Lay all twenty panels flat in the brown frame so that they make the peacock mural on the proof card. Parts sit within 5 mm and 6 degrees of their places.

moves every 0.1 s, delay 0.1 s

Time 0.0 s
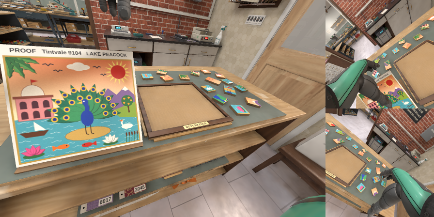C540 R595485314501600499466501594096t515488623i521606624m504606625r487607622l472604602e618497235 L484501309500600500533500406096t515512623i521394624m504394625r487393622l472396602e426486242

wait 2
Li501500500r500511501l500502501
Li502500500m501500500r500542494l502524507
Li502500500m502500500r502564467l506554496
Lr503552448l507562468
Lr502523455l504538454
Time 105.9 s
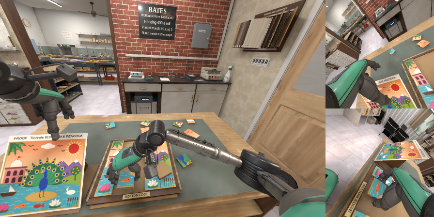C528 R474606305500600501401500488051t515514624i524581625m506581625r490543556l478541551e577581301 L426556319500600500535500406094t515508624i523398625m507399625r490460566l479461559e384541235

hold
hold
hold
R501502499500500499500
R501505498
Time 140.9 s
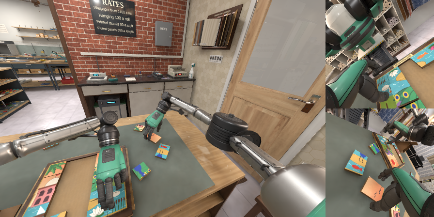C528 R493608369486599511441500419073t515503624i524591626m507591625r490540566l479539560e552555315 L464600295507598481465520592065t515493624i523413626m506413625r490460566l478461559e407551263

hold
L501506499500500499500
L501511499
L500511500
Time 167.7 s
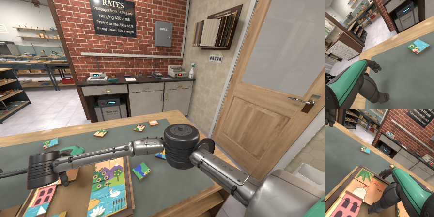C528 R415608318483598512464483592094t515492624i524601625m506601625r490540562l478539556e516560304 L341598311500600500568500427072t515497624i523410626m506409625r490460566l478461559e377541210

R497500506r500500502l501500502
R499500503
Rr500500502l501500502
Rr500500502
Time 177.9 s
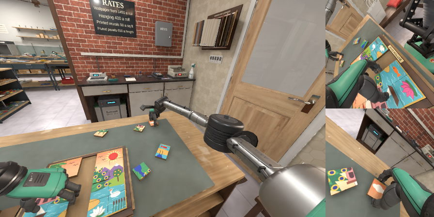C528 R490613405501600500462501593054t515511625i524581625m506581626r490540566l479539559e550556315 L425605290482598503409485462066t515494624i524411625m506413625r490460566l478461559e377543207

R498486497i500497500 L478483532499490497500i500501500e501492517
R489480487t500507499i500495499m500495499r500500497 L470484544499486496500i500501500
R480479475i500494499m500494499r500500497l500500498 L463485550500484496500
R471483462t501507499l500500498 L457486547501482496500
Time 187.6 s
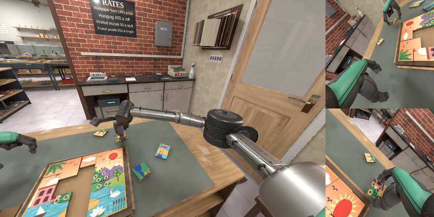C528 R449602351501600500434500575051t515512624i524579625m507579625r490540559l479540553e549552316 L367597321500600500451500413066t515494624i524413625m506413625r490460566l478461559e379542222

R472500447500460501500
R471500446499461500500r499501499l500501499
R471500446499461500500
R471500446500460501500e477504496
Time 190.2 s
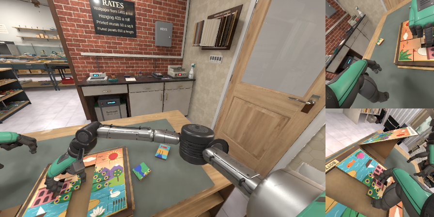C528 R424611304501600501407501464052t515511624i524579625m507579625r490542557l478541552e529562310 L367598321500600500451500413066t515494624i524413625m506413625r490460566l478461559e379543223

R501496501497500508500t500498500i500502500m500503500
R502495501496500511500t500498500i500503500m500503500e518509503
R500496500497500510500t500495500i500507500m500506500r500499501l500499501
R496498498498500506500t500497500r500499504l500499504
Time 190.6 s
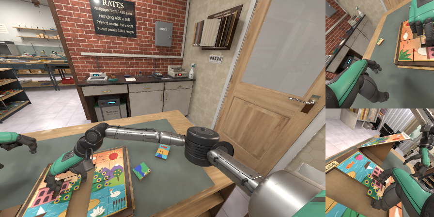C528 R424609304487599496408487464059t515508624i524583625m507583625r490542557l478541552e535566310 L367598321500600500451500413066t515494624i524413625m506413625r490460566l478461559e379543222

R490499496499500503500m500504500l500499503
R487499495r500499507l501498504
R489500495l501498503
R493500497r500499505l501499503
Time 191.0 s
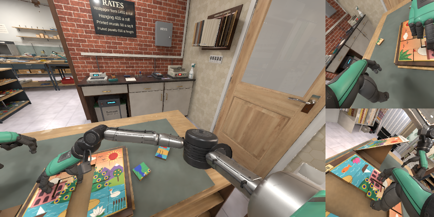C528 R420609302485599495408484464065t515506624i524587625m507587625r490540564l479539557e532567309 L367598321500600500451500413066t515494624i524413625m506413625r490460566l478461559e379542223

Rr500500502
Rl500500501
Rl500500501
Rl500500501
R500499499t500498500i500503500m500504501 L501500501t500503500i500497500m500497500
R502498500t500497500i500504500 L506500506500499501500m500496500
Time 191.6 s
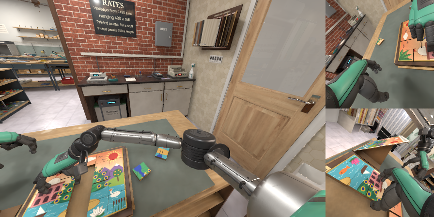C528 R419609302485599495408484464066t515505624i524587625m507587625r490540566l478539559e531567309 L367598321500600500451500413066t515494624i524413625m506413625r490460566l478461559e379543223

R504496501 L512501513500497501500t500503500i500497500
R505491502499501500500 L523501525501495502500
R509486503500504499500 L533503537502494503500
R524486507501513498500 L541503546502493504500
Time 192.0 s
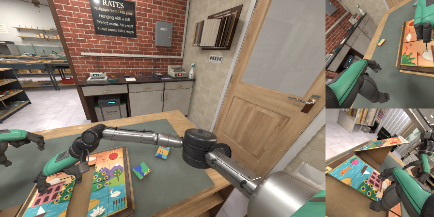C528 R420607303485599495408484465073t515503624i524591625m507590626r490540566l478539559e533565310 L374598329498600501456500410072t515497624i524409625m506409625r490460566l478461559e381542229

R541489511501522497500 L545504551502492505500e517493539
R555493514500528496500 L548503553502491505500e523490544
R561497515499532495500 L548503553502491505500
R562499516499533495500 L547505552502491505500
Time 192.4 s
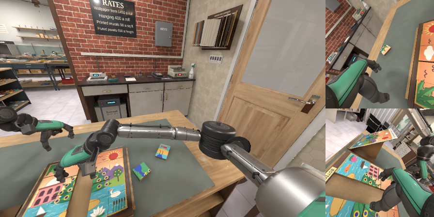C528 R439603308489599501401489498073t515503624i524591625m507591626r490540566l478539559e555560314 L393600350492600502467499406072t515497624i524409625m506409625r490460566l478461559e390540246

R562500517499533495500 L545507551502491505500
R562501517498534495500e549494492 L542508548502492505500
R562502517497534495500e544493490 L537510542502493505500
R558505516497531495500e539495488 L524513527501495504500
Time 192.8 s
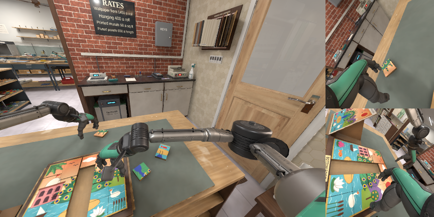C528 R465603315495600502411494545073t515503624i524591625m507591626r490540566l478539559e577558311 L411603370485599502478499402072t515497624i524409625m506409625r490460566l478461559e410542265

R550508514497526495500 L511513513
R532511509498517496500 L502508504
R514514504499509498500
R504510501
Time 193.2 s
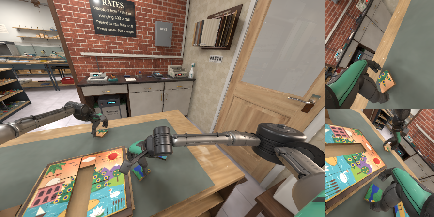C528 R483606319499600500430500571073t515503624i524591625m507591626r490540566l478539559e586558307 L416608376483598502481499402072t515497624i524409625m506409625r490460566l478461559e415545269

hold
hold
L500499500
hold
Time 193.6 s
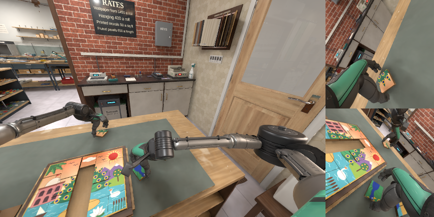C528 R484608319500600500431500572073t515503624i524591625m507591626r490540566l478539559e587559306 L416608376483598502481499402072t515497624i524409625m506409625r490460566l478461559e415545268

L500501500t500497500i500503500m500503501
L500505500501499499500i500502500m500502500
L501509500t501492500i500504500m500504500r500500497l500500498
L500510499t500499500i500501500m500501500r500501500l501500500
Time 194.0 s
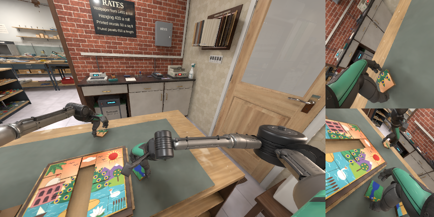C528 R484608319500600500431500572073t515503624i524591625m507591626r490540566l478539559e587559306 L416610376483599503482500402067t515493624i524412625m506412625r490460566l478461559e415546268

L500508500t500496500i500503500m500503500r500500499
Lt500502500i500501500m500501500r500500501l500500501
hold
Lt500502500r500500501
hold
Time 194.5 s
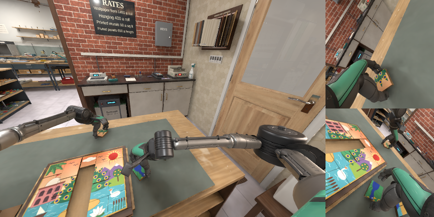C528 R484608320500600500431500572073t515503624i524591625m507591626r490540566l478539559e587559307 L416612376484599503482501402064t515493624i524414625m506414625r490460566l478461559e416547269

L500501499t500498500i500503500m500503500
L501502499t500492500i500509500m500508500
L501503499500501500500t500499500i500504500m500504500
Lt500495500i500504500r500500499l501500499
L500501499t500492500i500506500m500502500r500500497l501500497
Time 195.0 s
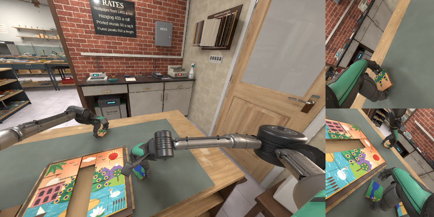C528 R484608319500600500431500572073t515503624i524591625m507591626r490540566l478539559e587559307 L416612376484599505482502402057t515489625i523416625m506419625r490460566l478461559e415547268

L500495499t500492499
L501488497499502501500t500493499m500504499r500500497e496489499
L502480489499512501500t500493499i500504500m500506499r500500497l501499497e483485490
L504478478499523500500i500504500e471489482
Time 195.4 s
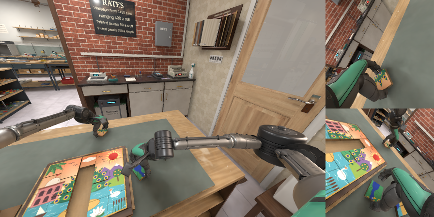C528 R484608319500600500431500572073t515503624i524591625m507591626r490540566l478539559e587559306 L416609375483598504479500402052t515486624i523419625m506419625r490460563l479461556e412544266

L507483468499534499500r500500497e466497475
L509490461499543499500r500500497l500500498
R500500500 L510496458500547499500
L510498459500547499500
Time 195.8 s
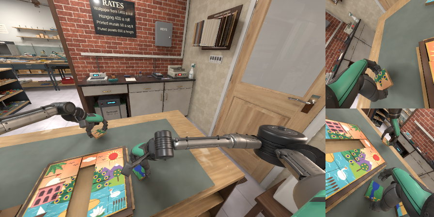C528 R484608320500600500431500572073t515503624i524591625m507591626r490540566l478539559e587559307 L420603362487598511432500426052t515486624i524419626m506420625r490460559l479460553e399546257

L510499459499547499500r500499499l500499499
L510500458499548499500e497506497
L510500458499548499500
L509499459499547499500t501492499r499499499l500499499
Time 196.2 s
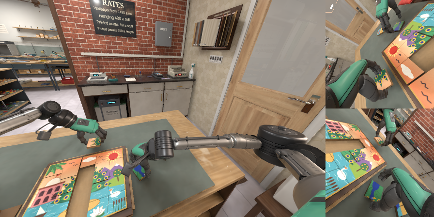C528 R484608320500600500431500572073t515503624i524591625m507591626r490540566l478539559e587559306 L423603347495598517403500477052t515486624i524419626m506420625r491460558l479459552e396549254

L509499459499547500500
L510500459499547500500e503499503
L510500459498547500500r500498499e504497504
L510500460498547500500e503497504
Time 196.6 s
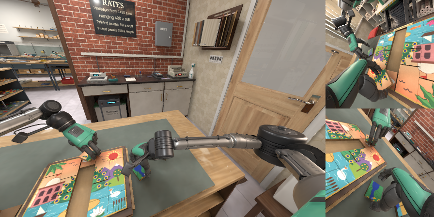C528 R484608320500600500431500572073t515503624i524591625m507591626r490540566l478539559e587558306 L428602327508598516414499551052t516486624i524419626m506420625r490459557l478458551e397549254

L509502464499544500500e501498501
L508504468499538500500
L505506478499525499500
L503508488498514500500
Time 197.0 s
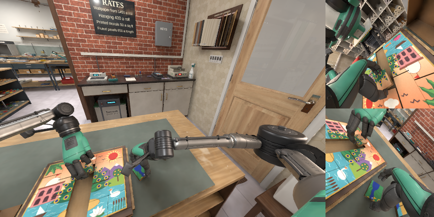C528 R484608319500600500431500572073t515503624i524591625m507591626r490540566l478539559e587558306 L432603313515598509457498590051t516486624i524419626m506420625r490457556l478458551e396549254

L501506495499506500500
hold
hold
hold
